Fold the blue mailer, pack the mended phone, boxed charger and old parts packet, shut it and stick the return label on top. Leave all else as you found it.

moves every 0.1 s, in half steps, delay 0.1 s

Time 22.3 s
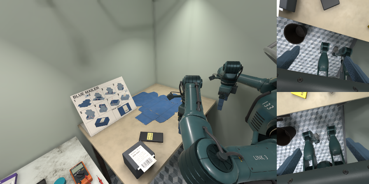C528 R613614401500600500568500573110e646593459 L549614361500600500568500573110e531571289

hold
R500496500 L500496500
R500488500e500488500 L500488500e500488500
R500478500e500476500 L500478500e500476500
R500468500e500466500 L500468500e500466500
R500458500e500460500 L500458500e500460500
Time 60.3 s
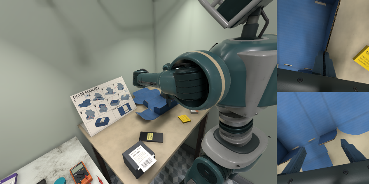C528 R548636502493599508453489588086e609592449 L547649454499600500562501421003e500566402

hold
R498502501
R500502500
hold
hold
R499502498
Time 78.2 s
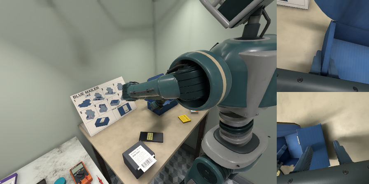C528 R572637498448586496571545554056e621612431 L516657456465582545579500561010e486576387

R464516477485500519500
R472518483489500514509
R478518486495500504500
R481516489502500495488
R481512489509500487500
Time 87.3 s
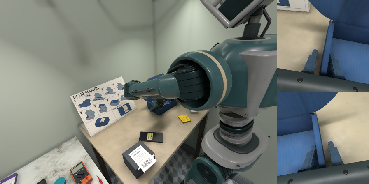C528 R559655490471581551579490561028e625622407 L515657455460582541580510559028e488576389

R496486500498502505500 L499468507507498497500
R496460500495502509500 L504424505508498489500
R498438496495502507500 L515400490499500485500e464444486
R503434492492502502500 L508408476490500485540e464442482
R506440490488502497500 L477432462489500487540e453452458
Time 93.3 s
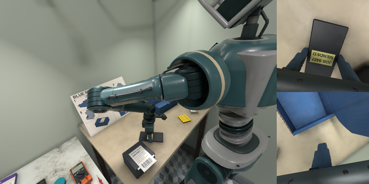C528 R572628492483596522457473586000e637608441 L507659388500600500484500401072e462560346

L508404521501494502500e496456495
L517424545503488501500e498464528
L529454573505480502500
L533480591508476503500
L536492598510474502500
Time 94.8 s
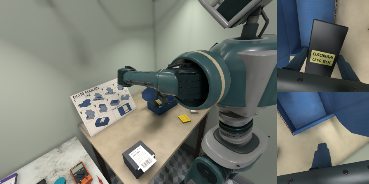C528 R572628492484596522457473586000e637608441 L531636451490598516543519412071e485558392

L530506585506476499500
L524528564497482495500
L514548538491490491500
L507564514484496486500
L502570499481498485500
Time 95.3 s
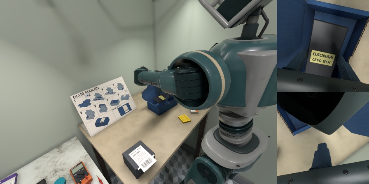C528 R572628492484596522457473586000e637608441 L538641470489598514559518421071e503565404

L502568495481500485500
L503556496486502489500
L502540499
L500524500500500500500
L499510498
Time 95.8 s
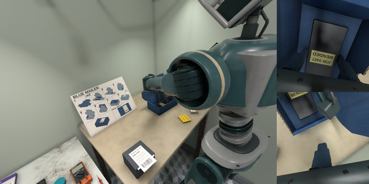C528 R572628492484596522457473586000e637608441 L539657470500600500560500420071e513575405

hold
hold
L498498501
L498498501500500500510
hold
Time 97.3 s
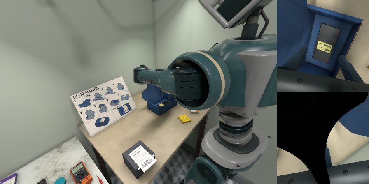C528 R572628492483596522457473586000e637608441 L543635468487597519565523428081e501562404

L589502450504464485500
L589504450504464485500
L588504448503464483500
L588504448501464484500
L590506447501464484500
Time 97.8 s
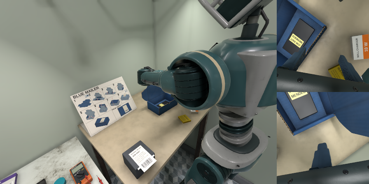C528 R572628492483596522457473586000e637608441 L565634455493598520586516452081e506565405

L591504449503464483500e539526508
L589504450503464483500e541526507
L587504451504464485500e547530506
L568502461503472488500
L533500482501486493500
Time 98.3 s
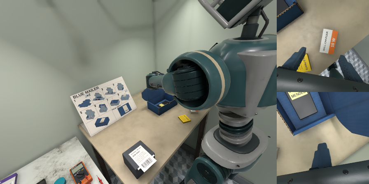C528 R572628492484596522457473586000e637608441 L591636440501597522599502486081e517573407

L507500497
R500500500
hold
L501520511
L501554530
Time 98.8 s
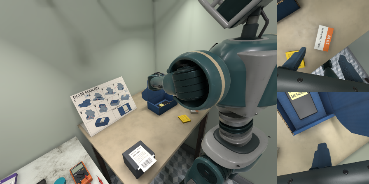C528 R572628492483596522457473586000e637608441 L593636439502597523599500490081e520575407

L501574539
L501572535
L501562524
L502556517e520518495
L501540511
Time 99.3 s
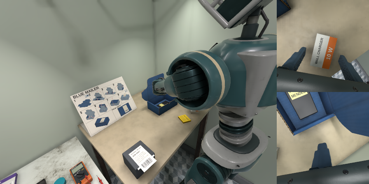C528 R572628492484596522457473586000e637608441 L594654447502598522599500490081e525582405

L500518504
hold
hold
L500500500500500500460
L500500500500500500460
L500500500500500500460
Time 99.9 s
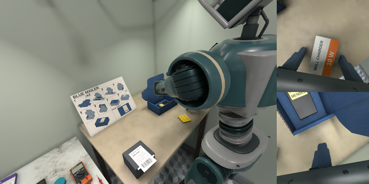C528 R572628492483596522457473586000e637608441 L594658448502597522599500490081e527583405

L502500499500500500460
L500500500500500500460
L500500500500500500460
L500500500500500500490
L500500500500500500490
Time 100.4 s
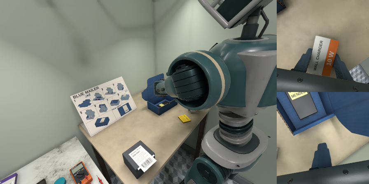C528 R572628492483596522457473586000e637608441 L594658448502597522599500490051e527583405

L499492498500500500490
L499454489
L496416482500502500500
L477402485501508502500e455450513
L454412493503516505500e444446507
L425442510504526509500e432452497
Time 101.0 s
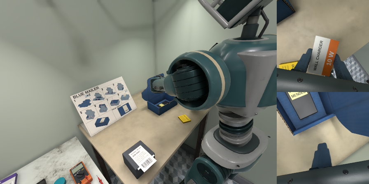C528 R572628492483596522457473586000e637608441 L592643445503597523599500487051e521577407

L405474524505534511500e424460486
L393492532505536511500
L394496534505536511500
L394498534505538511500
L394498534506538513500
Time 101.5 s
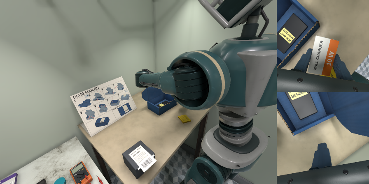C528 R572628492483596522457473586000e637608441 L567635451502596527590510458051e501567403

L396498533508538512500e444472467
L396498533508538512500e448472465
L394500534505538511500e454480465
L402506532502534508500e465488470
L436530520494524496500e486508485
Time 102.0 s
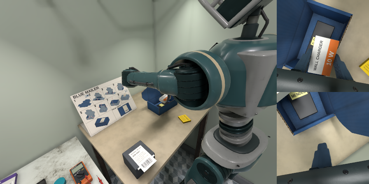C528 R572628492483596522457473586000e637608441 L539635461502595532568522430051e486560393

L471558505482514486500e505530497
L494572496475506481500
L505570496476502483500
L505554497486500489500
L502536499
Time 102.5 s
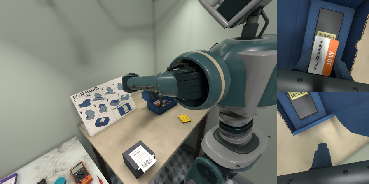C528 R572628492484596522457473586000e637608441 L530649462516597516560503420051e488568392

L499518498
hold
hold
hold
L500500500500500500512
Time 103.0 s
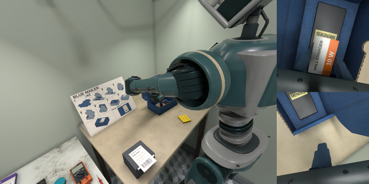C528 R572628492483596522457473586000e637608441 L530654462518597514561500420051e490571393

hold
hold
hold
L499480503503500501500
L499442503507500505500
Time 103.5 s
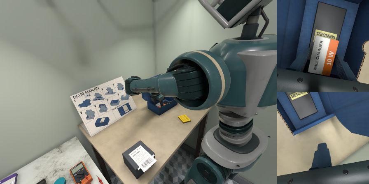C528 R572628492483596522457473586000e637608441 L530654462518597514561500420063e490571393

L497420504515500513500e471444494
L495424504522500518500e471440492
L506440490520504519535
L531456467510510515500
L551476444497514512500
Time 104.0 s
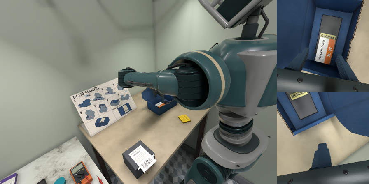C528 R572628492483596522457473586000e637608441 L531636461506596529557521421072e483559391

L564496431486518509500
L571506426483518506500e522494523
L572508423480518505500
L572508423480520505500
L572510423479520503500
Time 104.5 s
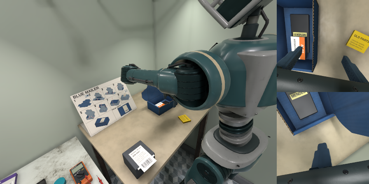C528 R572628492483596522457473586000e637608441 L547635444502598518544515411098e487556395

L570508424479518503500
L570506424480518505500e544506532
L553504441487516504500e537500526
L526502472494508501500e520500513
Le503504501
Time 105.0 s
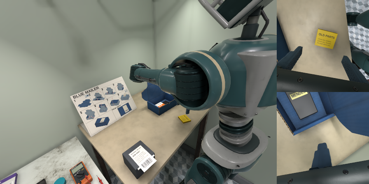C528 R572628492483596522457473586000e637608441 L565637424500600501528501404098e497558402

hold
hold
hold
L511538504
L521574507
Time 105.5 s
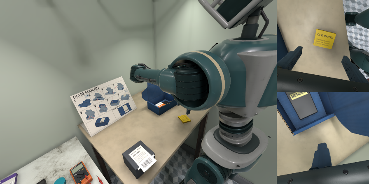C528 R572628492483596522457473586000e637608441 L566637424500600501527501404098e497558402

L521580506
L512568503500502500500
L505560502
L502550499
L500530500
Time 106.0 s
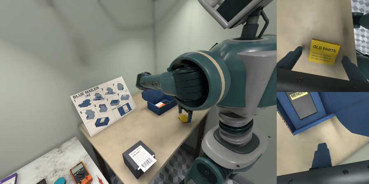C528 R572628492483596522457473586000e637608441 L570657425500600500526500403098e504570403

hold
hold
hold
L500500500500500500460
L500500500500500500460
L500500500500500500460
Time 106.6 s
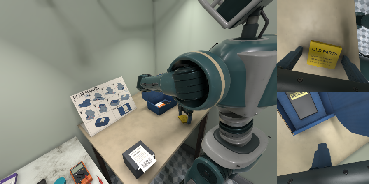C528 R572628492483596522457473586000e637608441 L570659425500600500526500403092e505573402

L500500500500500500460
L500500500500500500460
L500500500500500500460
L500500500500500500490
L500500500500500500490
L500476500500500500490e498482505
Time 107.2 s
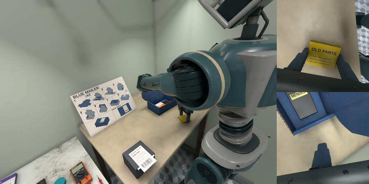C528 R572628492483596522457473586000e637608441 L570659425500600500526500403068e505573402

L500436500e486454509
L497410508501498502500
L491406518501496502500
L482424540504492503500
L469454569509486505500
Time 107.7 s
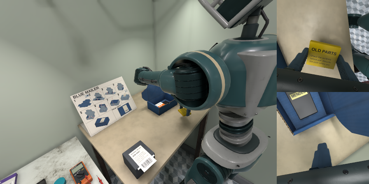C528 R572628492483596522457473586000e637608441 L569643427500600501528501404068e502562404

L460478586512480505500
L457490594512480505500
L457496594514480506500e513490509
L457498594514480506500e516492510
L456498593514480506500e518500509
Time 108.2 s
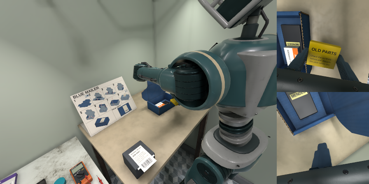C528 R572628492484596522457473586000e637608441 L559636449494599510543512410068e502557405

L456498593514480506500e523502511
L459504589511482504500e531508514
L465516579504484500500
L477536553495488494500
L493556521485494487500
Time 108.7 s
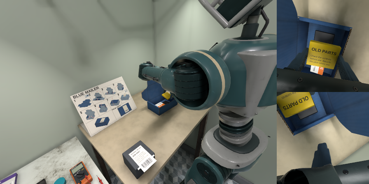C528 R572628492484596522457473586000e637608441 L547637473487598517557521421068e510559408

L503566501481500483500
L506566495481502483500
L505556496486500489500
L503542496494500496500
L502524499
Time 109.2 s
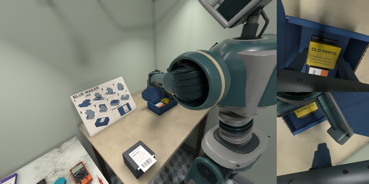C528 R572628492484596522457473586000e637608441 L547653475500600501561501420068e522572409

L500510500
hold
hold
R485470514477490513526 L500500500500500500512
R468438526457482525500 L500494500
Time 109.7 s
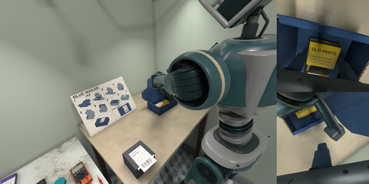C528 R572628492483596522457473586000e637608441 L547656475500600500560500420068e524574409

R462422532450478529500e460432568 L499462503506500504500
R462426532451478528500e471416574 L497426504512500510500e442446504
R465442533463482520500e472416562 L495414503519500515500
R467464532477486511500e466424543 L491420500524498517460
R468484531485490505500e459436529 L472428487523496507460
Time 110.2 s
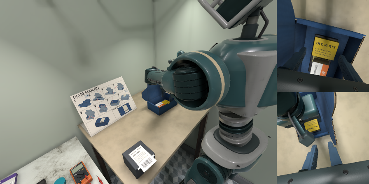C528 R563611500461590479445496583026e628590457 L547643476493599509560512421080e514564409

R472492529489492501500 L453434472522492494460
R482498518 L438446459517490481460
R494500505 L432456451512490474468
L430460447510490471500
L431458449510490471500
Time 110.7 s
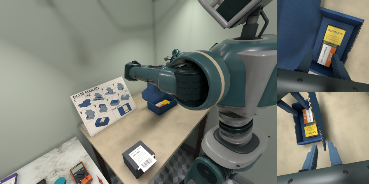C528 R557608506461586468439502580026e619578462 L533627467499596527567521429040e488554396

L425460452510494471500e418490395
L424460457508500471500
L421458470508512476500
L421462483506522479500
L432472506503522483500
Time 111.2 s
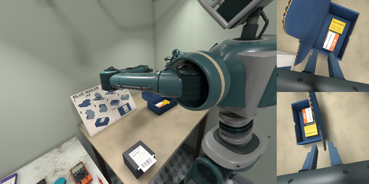C528 R557608506461587469440501580026e620578462 L513615456523591535572509431026e468552370

L451482524497518486500
L467490534497514488500
L477494536498510492500
L488498521498506496500
hold
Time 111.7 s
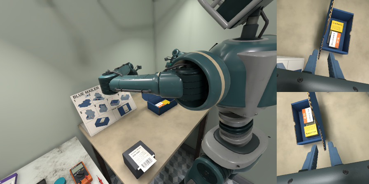C528 R557608506461587469440501580026e620578462 L500610461540587530561499421026e469555371

hold
hold
R490516494 L505518506
R483534488 L512538512
R480542485 L517546512e511514519
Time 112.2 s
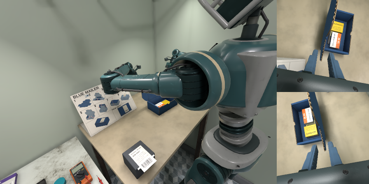C528 R556609505461587469440501580026e619579462 L500611463540587529560499420026e470556372

R482538486 L516542510
R489522492 L508524507
L504510503
hold
R500500500500500500474 L500500500500500500474
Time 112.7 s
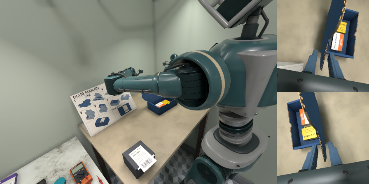C528 R553617503461587469440501580026e618582459 L503620465540587529560499420026e472559375

hold
hold
hold
hold
L500500500
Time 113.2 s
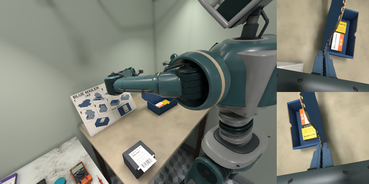C528 R553617503461587469440501580002e618582459 L503620465540587529560499420003e472559375

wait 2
R499500498500502500500 L500500500500498500500
R500500496500516500500 L503500496500484500500
R502500495500530500500 L505500496500470500500
R503500492500536500500 L506500495500464500500
R503500492500538500500 L506500495500462500500
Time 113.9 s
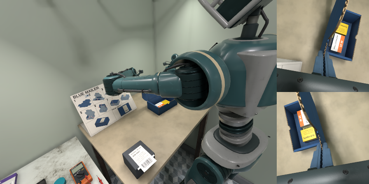C528 R553617502457587474449501586002e621586458 L504620464537587533569499428002e470558373

R502498490500538500500 L506500495500462500500
R500498491500538500500 L507500497500462500500
R500498491500538500500 L507500497499462498500e496482497
R500498491500538500500 L509502496497462499500
R500500491500538500500 L510502497498462501500
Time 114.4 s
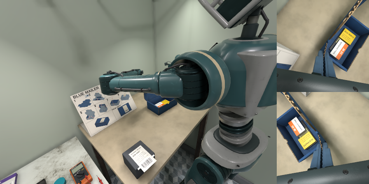C528 R554617500452587491482501598002e627596452 L505620463523587545590499456002e468555370

R498498492500538500500 L510502497498462501500
R498498492500538500500 L508502498497462499500
R497498493500538500500 L508502498497464499500
R497498493500538500500 L508502498497464499500
R497498493500536500500 L508502498497462499500
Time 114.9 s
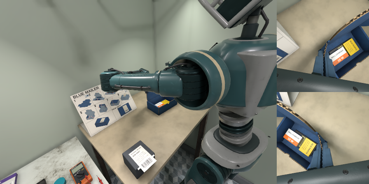C528 R554617498452587508519501598002e630602447 L508620462505587549600499490002e469553372

R497498493501536502500 L509502500497462499500
R497498493501538502500 L509502500498462501500
R497496493501538502500 L509502500497462499500
R497496493501536502500 L509504500497462499500e520502532
R495496494501536502500 L507504501497462499500
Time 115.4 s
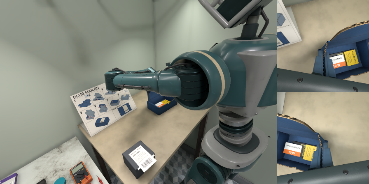C528 R553617496458588525552500586002e627606441 L510619463488587548597499526002e472555378

R495498494501538502500 L508504503497464499500
R493498495501538502500 L508504503497464499500
R493496495501538502500 L506504504497462499500
R493496495501536502500 L506504504497462499500
R493496495501536502500 L506504504497462499500
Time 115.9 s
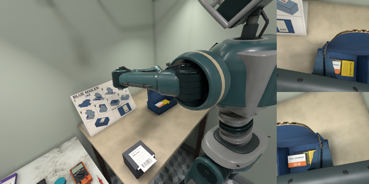C528 R552617494469588537576500565002e621608437 L512619463473587542584500555002e479557386

R494498496501538502500 L506504504497462499500e533502535
R494498496501534502500 L506504504497466499500
R495496498501522502500 L504504503497480499500
L502504499497492499500
hold
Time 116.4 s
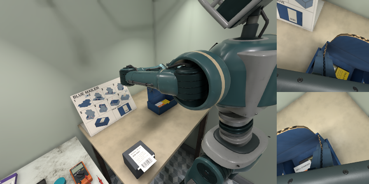C528 R550617493483587545593500536002e614608434 L513619465461587530561500579002e486558393

hold
R503498501500488500512 L498504496497512499512
R506494499500476500524 L498500492497524499524
R516468488498466501500 L505472482498530501500
R525440479500460500538 L516444472499532503540
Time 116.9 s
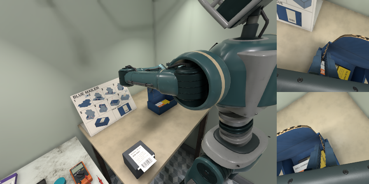C528 R551616494479587544590499544016e616608435 L513620464463587532566500575014e484558392

R521446488502450495500 L524446475494536510540
R511474504503444488500 L524466486489540519540e500462504
R503490516503440488500 L522484496485542525540
R502494519503438488500 L521490498486542527534
R502492517505438487500 L523492498487542528500
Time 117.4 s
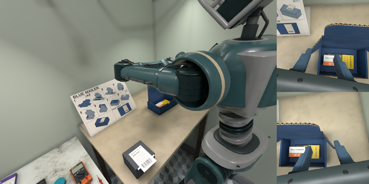C528 R554606492466588533559493580054e623605443 L518609459465585539587514547059e481549390

R502494517505440487500 L521490498487542528500
R502494519505440487500 L522492500485540529500
R504494518505438487500 L522492500485540529500
R505494515505438488500 L522492500486542527500
R506494517505440488500 L522492500486542527500e521474516
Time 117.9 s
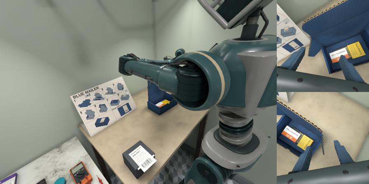C528 R555604497463592516504485599054e627596453 L525607459459580543590543507084e487544395

R504494518505440487500 L522492500487540528500e524470517
R504494518505438487500 L523492502487540528500
R507494519506438486500 L523492502488540530500
R507492519507440488500 L520490504491540531500
R507496519505440488500 L517490507494538534500
